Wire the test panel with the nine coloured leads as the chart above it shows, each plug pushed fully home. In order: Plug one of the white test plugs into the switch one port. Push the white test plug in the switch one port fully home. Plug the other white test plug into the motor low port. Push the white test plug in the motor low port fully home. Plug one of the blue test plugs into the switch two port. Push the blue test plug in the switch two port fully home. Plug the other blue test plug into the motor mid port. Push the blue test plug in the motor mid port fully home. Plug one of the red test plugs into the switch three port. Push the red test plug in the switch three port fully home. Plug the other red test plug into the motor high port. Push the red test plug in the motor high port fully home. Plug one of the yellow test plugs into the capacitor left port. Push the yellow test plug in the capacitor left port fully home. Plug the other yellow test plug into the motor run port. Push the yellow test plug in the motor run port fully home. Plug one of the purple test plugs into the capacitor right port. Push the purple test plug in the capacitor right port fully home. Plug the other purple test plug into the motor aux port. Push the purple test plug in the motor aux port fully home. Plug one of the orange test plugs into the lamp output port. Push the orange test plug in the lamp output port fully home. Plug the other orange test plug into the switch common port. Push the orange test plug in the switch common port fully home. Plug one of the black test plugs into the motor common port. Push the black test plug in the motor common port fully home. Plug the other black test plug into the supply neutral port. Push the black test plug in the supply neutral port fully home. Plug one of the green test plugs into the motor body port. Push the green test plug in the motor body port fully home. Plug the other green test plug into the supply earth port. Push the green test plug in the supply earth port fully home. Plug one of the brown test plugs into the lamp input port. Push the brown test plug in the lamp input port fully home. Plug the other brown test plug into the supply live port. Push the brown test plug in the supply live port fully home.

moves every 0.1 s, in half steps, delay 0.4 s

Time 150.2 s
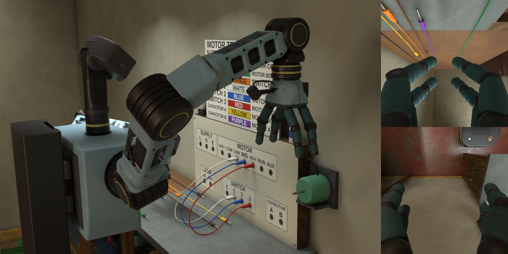C512 R548563498500600500454500589112t519434631i519566631m481566631r481434631e486536463 L461639713465564568411499455021t518519631i519481631m481481631r481519631e406585682

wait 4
B500506500
B500517500
B500529500
B500540500
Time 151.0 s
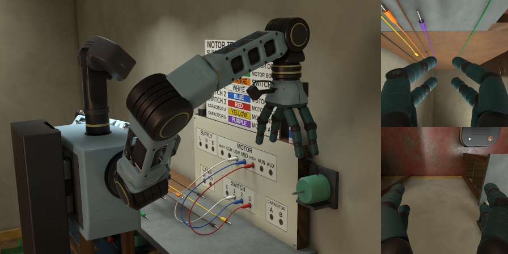C512 R548563498500600500454500589112t519434631i519566631m481566631r481434631e486536464 L461639712465564568411499455021t518519631i519481631m481481631r481519631e406585682

B500549500
B500555501
B500559501
B500560500
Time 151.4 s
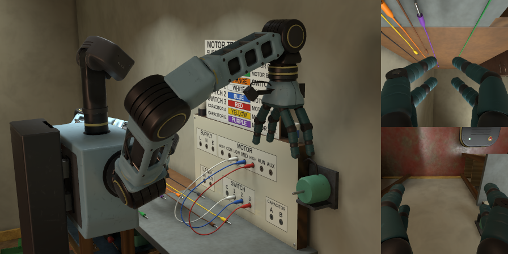C512 R546563502499600501454499589112t519434631i519566631m481566631r481434631e482536469 L459638717465564569411500455021t518519631i519481631m481481631r481519631e403585688

B500559500
B499555500
B499549500
B500540500
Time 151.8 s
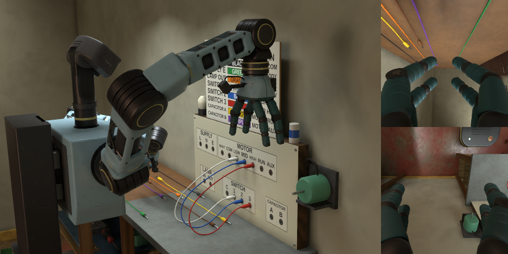C512 R534563525500600500454500589112t519434631i519566631m481566631r481434631e472536490 L447639739465564568411499455021t518519631i519481631m481481631r481519631e392585709

B500529501
B500517500
hold
hold
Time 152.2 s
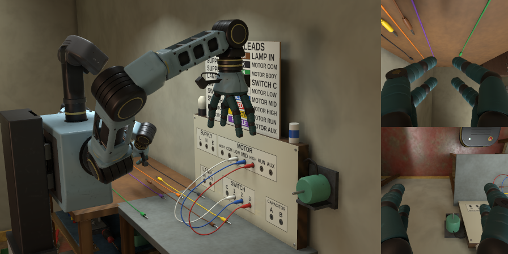C512 R522562547500600500454500589112t519434631i519566631m481566631r481434631e461536511 L435640761465565568411499455021t518519631i519481631m481481631r481519631e381585730

hold
hold
hold
hold
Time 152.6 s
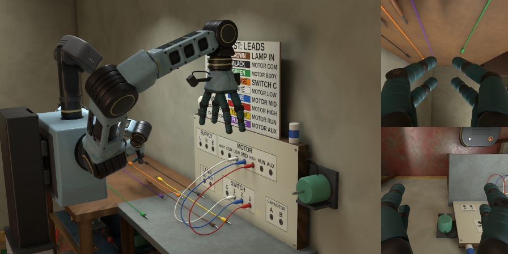C512 R519562554500600500454500589112t519434631i519566631m481566631r481434631e457536519 L432640768465565568411499455021t518519631i519481631m481481631r481519631e377585737

hold
hold
L510502503
L527508511
